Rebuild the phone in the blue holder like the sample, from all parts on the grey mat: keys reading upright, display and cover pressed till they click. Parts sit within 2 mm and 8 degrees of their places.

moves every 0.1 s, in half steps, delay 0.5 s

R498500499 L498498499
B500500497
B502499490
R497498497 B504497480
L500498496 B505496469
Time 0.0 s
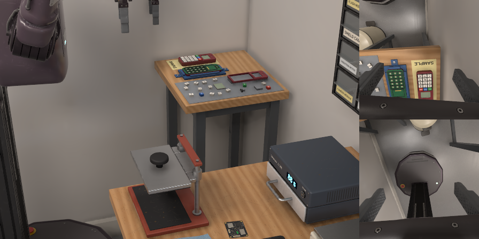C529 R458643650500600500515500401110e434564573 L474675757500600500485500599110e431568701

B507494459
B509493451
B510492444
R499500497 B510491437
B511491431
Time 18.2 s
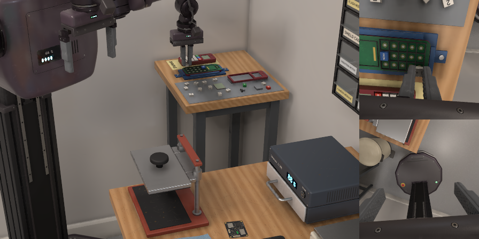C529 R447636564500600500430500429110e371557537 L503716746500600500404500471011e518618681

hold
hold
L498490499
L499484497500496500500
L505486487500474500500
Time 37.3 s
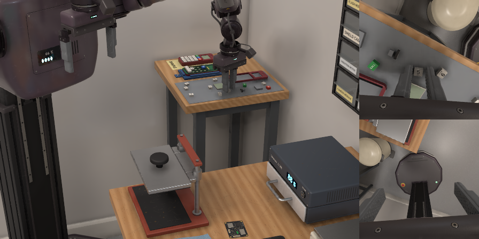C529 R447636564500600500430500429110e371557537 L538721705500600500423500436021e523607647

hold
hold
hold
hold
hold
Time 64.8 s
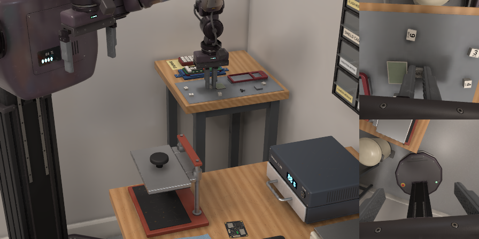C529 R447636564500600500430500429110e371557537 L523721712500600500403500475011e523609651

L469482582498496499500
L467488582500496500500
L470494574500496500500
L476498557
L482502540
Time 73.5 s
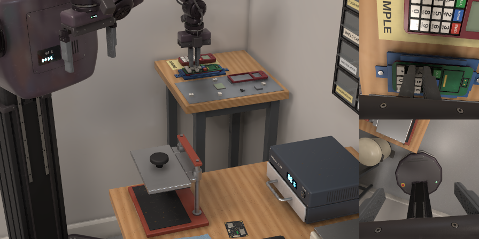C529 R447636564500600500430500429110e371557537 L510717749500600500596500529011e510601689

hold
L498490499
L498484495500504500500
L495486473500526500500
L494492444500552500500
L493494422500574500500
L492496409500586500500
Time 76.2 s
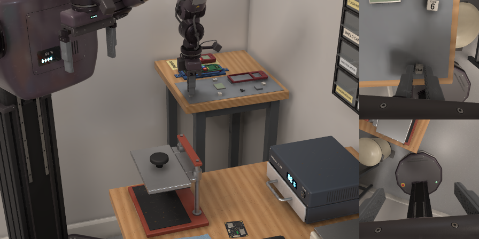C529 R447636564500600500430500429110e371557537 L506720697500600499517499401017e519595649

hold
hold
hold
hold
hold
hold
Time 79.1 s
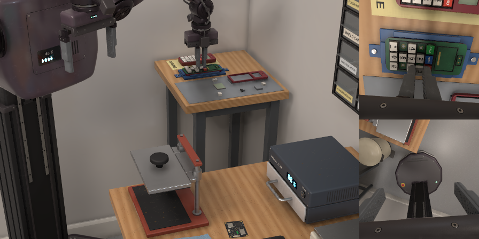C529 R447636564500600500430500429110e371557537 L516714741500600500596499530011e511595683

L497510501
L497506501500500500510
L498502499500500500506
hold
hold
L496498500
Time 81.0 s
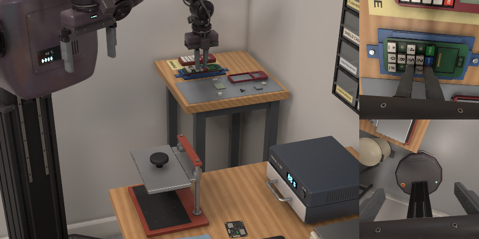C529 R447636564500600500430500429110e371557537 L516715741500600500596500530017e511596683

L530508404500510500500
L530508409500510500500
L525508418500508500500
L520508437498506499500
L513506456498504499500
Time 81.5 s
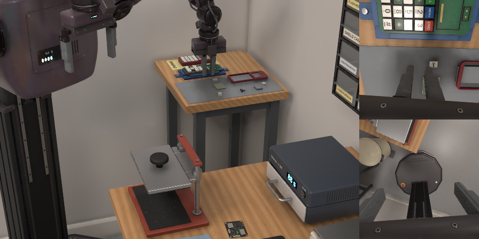C529 R447636564500600500430500429110e371557537 L522715722500600500597500523017e512589674

L504502478
L500498494500502500500
hold
hold
L497506501
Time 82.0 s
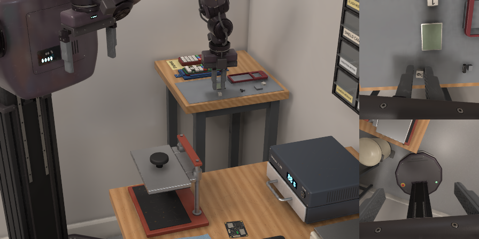C529 R447636564500600500430500429110e371557537 L530718701500600500599500515017e513585662

L497512501
L497512501
L498508499
hold
hold
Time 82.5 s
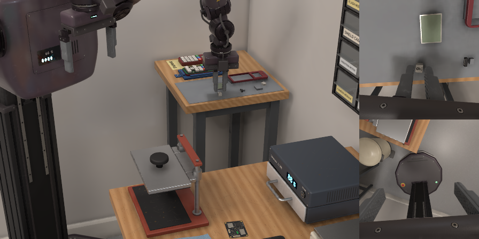C529 R447636564500600500430500429110e371557537 L530718699500600500599500514017e513585660

L497498501500500500491
hold
hold
hold
hold
L496498499
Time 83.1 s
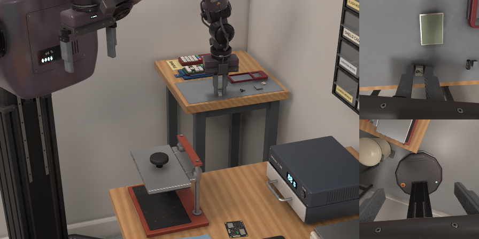C529 R447636564500600500430500429110e371557537 L530721699500600500599500514017e514587661

hold
hold
hold
L498486499
L497474503500504500500
L491478514500530500500
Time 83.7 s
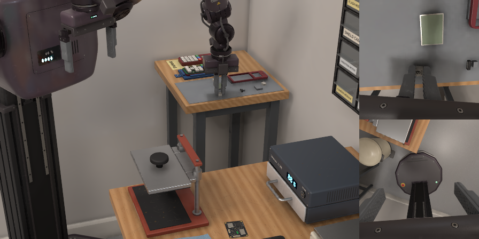C529 R447636564500600500430500429110e371557537 L530721699500600500599500514011e514587662

L483488528500558500500
L477492538500580500500
L475492544498592499500
L474490546498596499500
L472490545501598498500e513530505
L472492545501600498500
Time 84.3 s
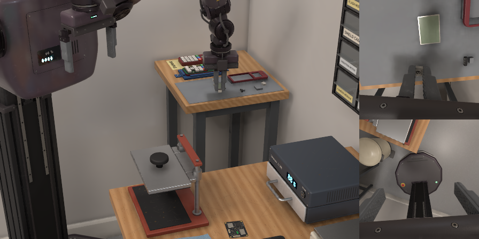C529 R447636564500600500430500429110e371557537 L530718700500600500600500505011e513585660

L474492546500598500500
L473492548500598500500
L472494545500598500500
L472494545500600500500
L474494546501600498500
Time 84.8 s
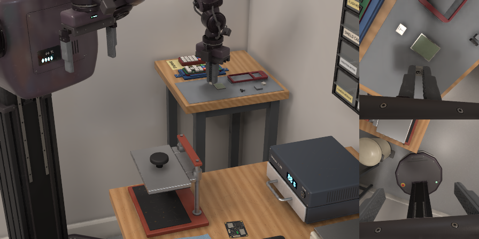C529 R447636564500600500430500429110e371557537 L523715713500600500563500422011e518595659

L472496545501598498500
L473498543500596500500
L475500544500592500500
L477502538500584500500
L480500529500566500500
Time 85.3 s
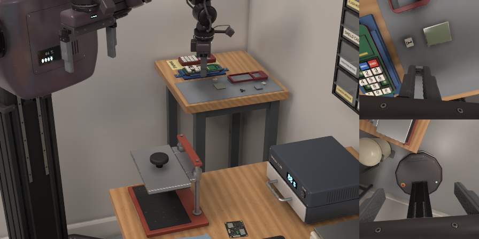C529 R447636564500600500430500429110e371557537 L517714724500600500483500401011e521603663

L486500520500546500500
L492498510500524500500
L497498503500508500500
hold
hold
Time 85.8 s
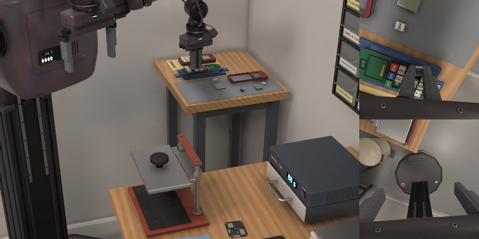C529 R447636564500600500430500429110e371557537 L510714736500600500413500450011e521613671

L496506499
L496512499
L498510499
L498506499500500500506
hold
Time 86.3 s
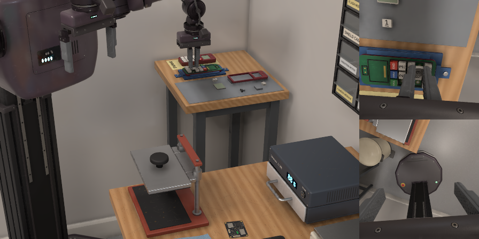C529 R447636564500600500430500429110e371557537 L509714739500600500404500470011e521615673

hold
hold
hold
hold
hold
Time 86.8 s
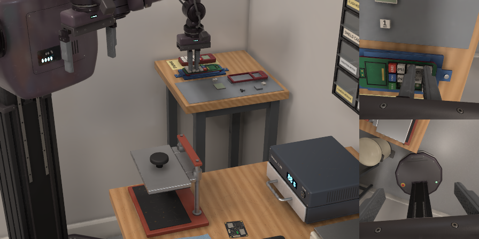C529 R447636564500600500430500429110e371557537 L509716739500600500405500470011e521616674

hold
L498492499
L503484499501504498504
L530488490501520498500
L564496477500540500500
L591500470499558502500
L603500466500568500500
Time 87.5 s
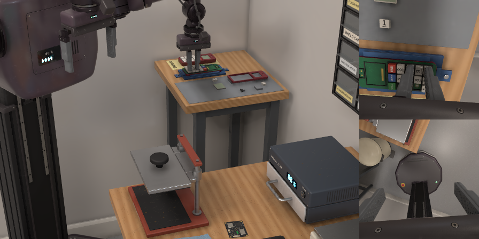C529 R447636564500600500430500429110e371557537 L509716739500600500405500470017e521616674

L609502462500570500500e506502472
L608502464500570500500
L608504464501570498500
L606506463501570498500
L601508466500566500500
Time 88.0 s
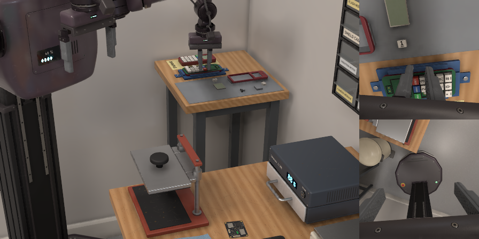C529 R447636564500600500430500429110e371557537 L522715735500600500400500498021e522615668

L591508470500560500500
L571504478499546497500
L549502484499532497500
L522500493501516498500
hold
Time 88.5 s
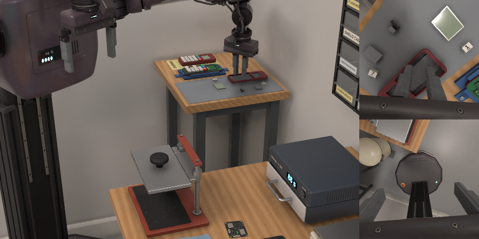C529 R447636564500600500430500429110e371557537 L552716725500600500421500561021e524618662

L496496499
hold
hold
L498506499
L498512499
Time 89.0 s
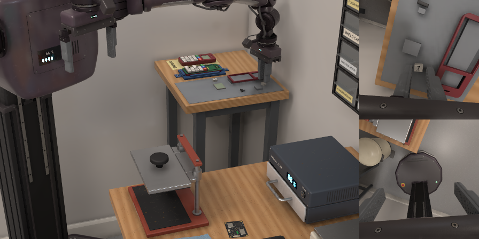C529 R447636564500600500430500429110e371557537 L570718719500600500449500586021e523623667

L497510501
L496506500
L496502499
L496500499
hold
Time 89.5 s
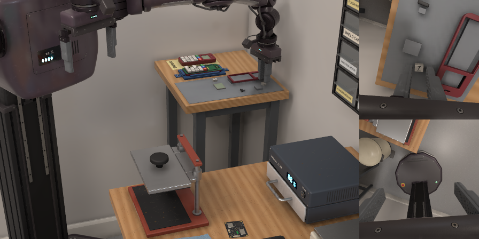C529 R447636564500600500430500429110e371557537 L570719719500600500449500586021e523623666

L498498499
L498498499500500500488
hold
hold
hold
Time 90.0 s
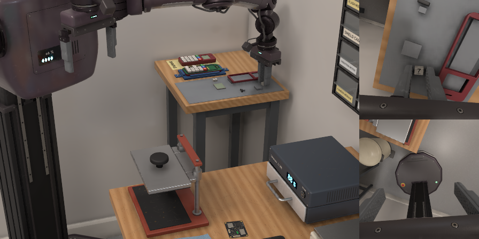C529 R447636564500600500430500429110e371557537 L569721719500600500449500586021e523625667

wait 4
L498482499
L493468502500496500500
L475472510500472500500
L454484519500444500500e499472497
L439490526498422499500
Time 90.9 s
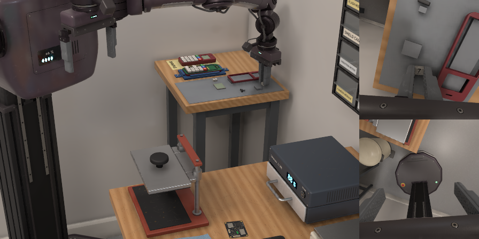C529 R447636564500600500430500429110e371557537 L570721719500600500449500586014e523625667

L427492530498410499500
L423490533500406500500
L424490531499406502500
L427492530499404502500
L426492532500404500500
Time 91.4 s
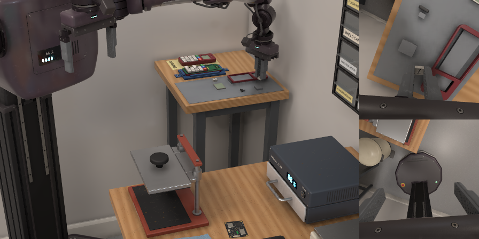C529 R447636564500600500430500429110e371557537 L565716721500600500432500573014e523620665

L424492531500404500500e489472524
L423494533500404500500e487474529
L424498531500404500500e486482531
L426500532500406500500e485488533
L426500532500406500500e485490535
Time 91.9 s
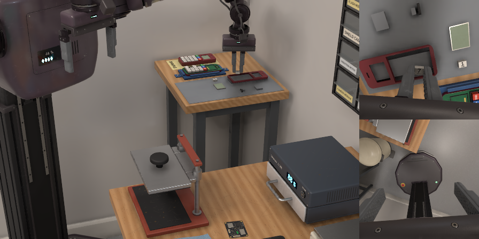C529 R447636564500600500430500429110e371557537 L546714730500600500400500493014e522612668

L426500532500406500500
L431500529500410500500
L436500527500418500500
L449500521500436500500
L465500514502456501500
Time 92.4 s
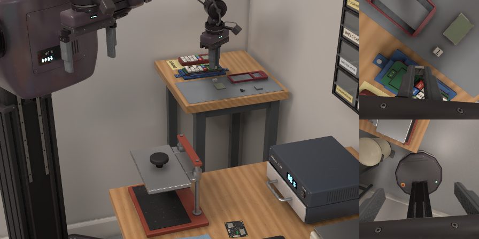C529 R447636564500600500430500429110e371557537 L525714739500600500445500417014e518606675

L483500506501478503500
L495498502500494500500
L498498499
hold
hold
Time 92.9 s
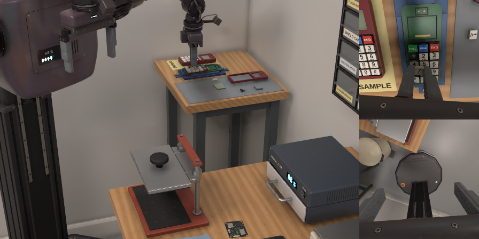C529 R447636564500600500430500429110e371557537 L508714746501600500520500402014e514605684

L497504501
L498510499
L498510499
L498506499500500500510
L496502499500500500507
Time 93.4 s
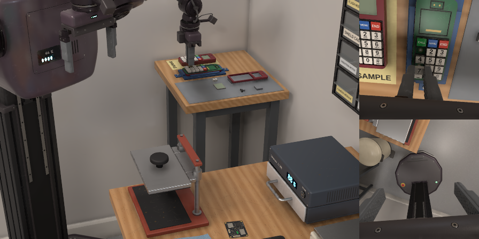C529 R447636564500600500430500429110e371557537 L506714747500600500530500405014e514605684

hold
L497498501
hold
hold
hold
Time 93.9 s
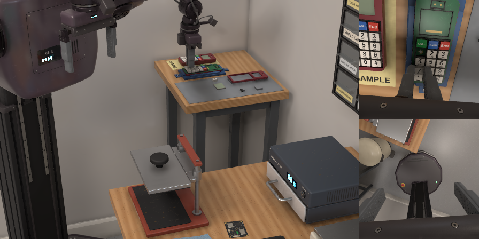C529 R447636564500600500430500429110e371557537 L506716747500600500530500404014e514606685

hold
hold
hold
L498490499
L501484496500500500497
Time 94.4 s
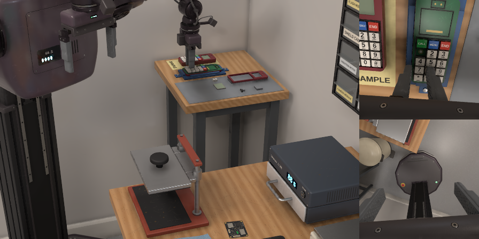C529 R447636564500600500430500429110e371557537 L506717747500600500530500404021e514606685

L518486481
L537492465
L553498450
L561502442500498500500
L558508443
L552512449
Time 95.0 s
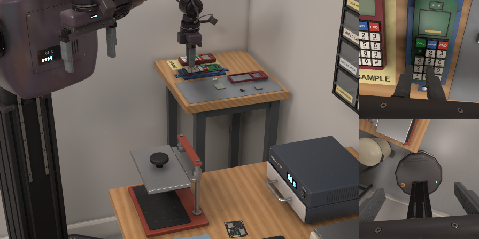C529 R447636564500600500430500429110e371557537 L507715747500600500530500405021e514605684

L538514461
L527512474
L513506488
hold
hold
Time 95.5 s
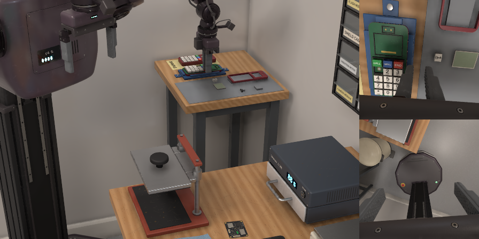C529 R447636564500600500430500429110e371557537 L524716731500600500530500405018e517599673

L498506499
L498512499
L497512501500498500500
L497508501
hold
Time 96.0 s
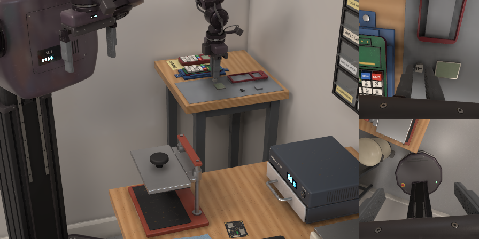C529 R447636564500600500430500429110e371557537 L528718728500600500530500405018e517599671

hold
L496498499500500500491
hold
L498500499
hold
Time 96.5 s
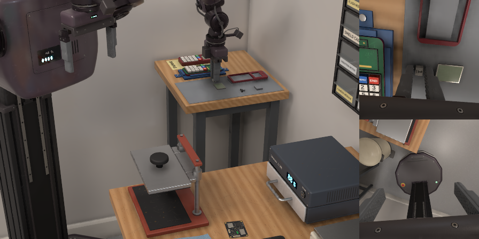C529 R447636564500600500430500429110e371557537 L528721728500600500531500405018e518600672

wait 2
L497498501499500497497
hold
L497498501500500500500
hold
L498498499
L498496499
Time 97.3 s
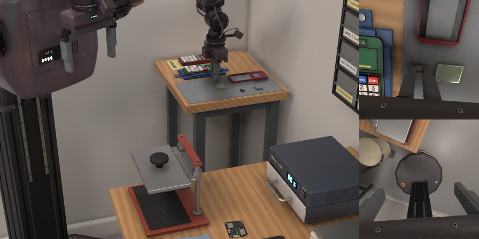C529 R447636564500600500430500429110e371557537 L528721727500600500531500405011e518600672

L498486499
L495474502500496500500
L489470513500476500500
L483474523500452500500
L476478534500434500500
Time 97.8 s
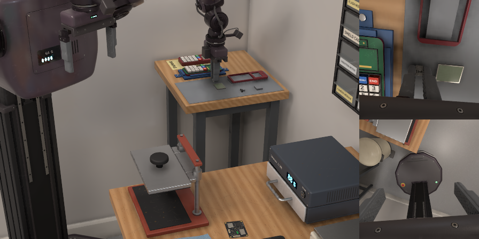C529 R447636564500600500430500429110e371557537 L528721728500600500531500405011e518600673

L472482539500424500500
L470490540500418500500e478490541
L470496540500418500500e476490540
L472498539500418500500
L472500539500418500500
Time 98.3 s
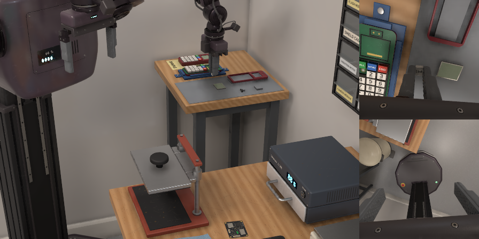C529 R447636564500600500430500429110e371557537 L525715731500600500554500416012e515596675

L473502537502422501500
L475502533502430501500e490510526
L481500527501446498500e498516516
L485500518501464498500
L493500508500482500500
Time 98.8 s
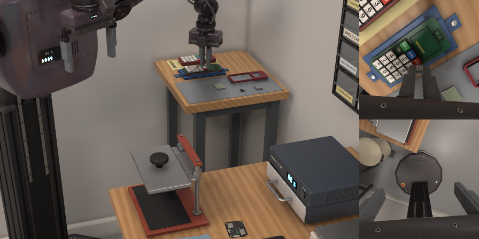C529 R447636564500600500430500429110e371557537 L519713741500600499595500470011e510595683

L497498503500494500500
hold
hold
L498506499
L498512499
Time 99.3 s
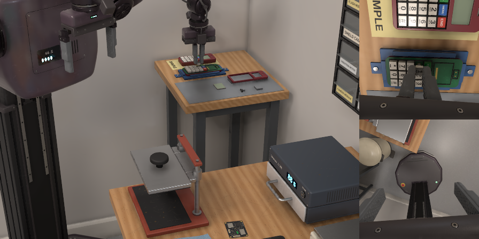C529 R447636564500600500430500429110e371557537 L513714749500600500596500527011e508597689

L498510499
L498506499500500500506
hold
hold
hold
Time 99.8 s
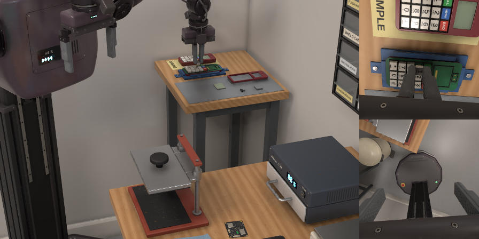C529 R447636564500600500430500429110e371557537 L513715750500600500596500529011e508597690

hold
hold
hold
hold
L498490499
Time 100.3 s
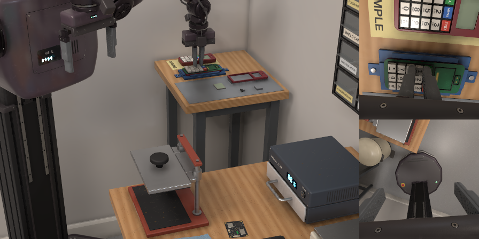C529 R447636564500600500430500429110e371557537 L513717749500600500596500529017e508598691

L499484497500504500533
L507488481500524500500
L516494463500548500500
L524496449500568500500
L529498440500578500500
L530500439500582500500
L530504439500584500500
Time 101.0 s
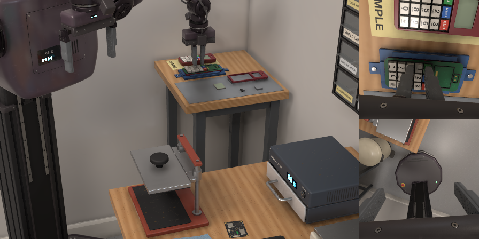C529 R447636564500600500430500429110e371557537 L514715749500600500597500526017e509597689

L530508439498584499500
L529512440498582499500
L527514442500576500500
L526512448501570498500
L518508460498556499500
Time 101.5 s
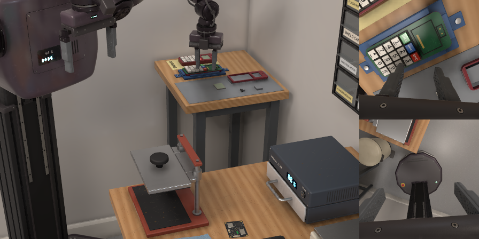C529 R447636564500600500430500429110e371557537 L522715734500600500591501459050e514595675

L511506472498538499500
L505502487500520500500
hold
L498498499
hold
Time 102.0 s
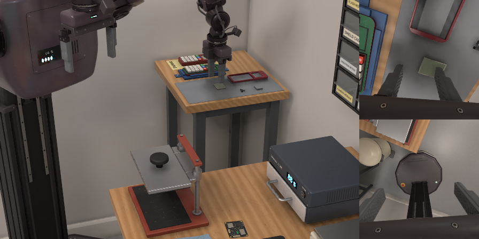C529 R447636564500600500430500429110e371557537 L529718719500600500546500411050e518597665

L498500499
L500504500
L499510502
L497510501
L496508499
L498504499
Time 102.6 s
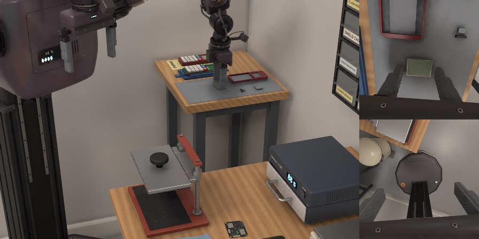C529 R447636564500600500430500429110e371557537 L531719716500600500529500404050e519598662

hold
hold
L496498500501500498485
hold
L498498499500500500500
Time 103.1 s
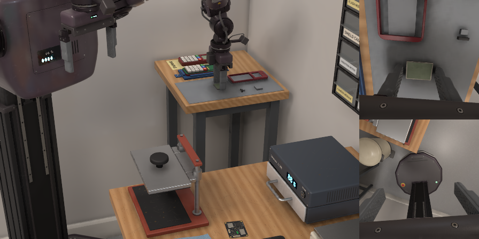C529 R447636564500600500430500429110e371557537 L531722716500600500529500404050e520599663

hold
hold
hold
L497498501500500500493
L497498501500500500504
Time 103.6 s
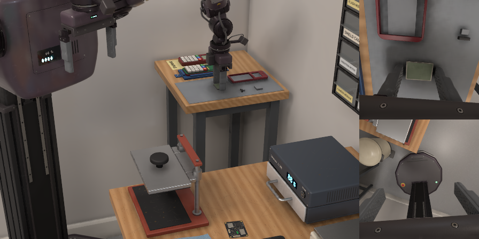C529 R447636564500600500430500429110e371557537 L531722716500600500529500404050e520599663

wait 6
L498486499
L496474505
L491472529
L487474557
L483478583
L480482597
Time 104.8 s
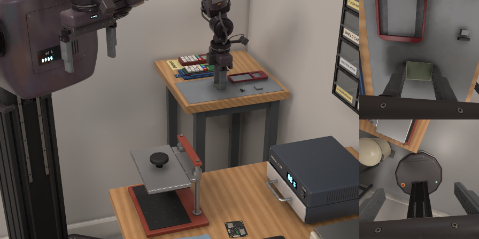C529 R447636564500600500430500429110e371557537 L531722716500600500529500404041e520599663

L479490595
L482498587
L485500567
L489500545501498498500
L493500523
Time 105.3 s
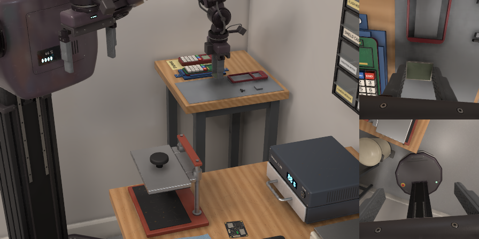C529 R447636564500600500430500429110e371557537 L529715730500600500529500404041e518601672

hold
hold
hold
L498504499
L496508500
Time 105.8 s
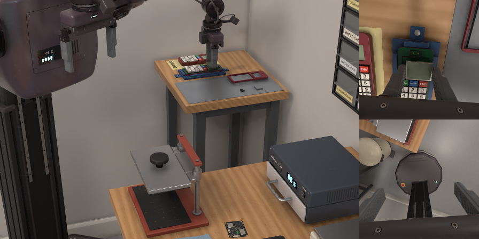C529 R447636564500600500430500429110e371557537 L525715748500600500530500404041e515606684

L496508500
L498504499
hold
hold
L498500499
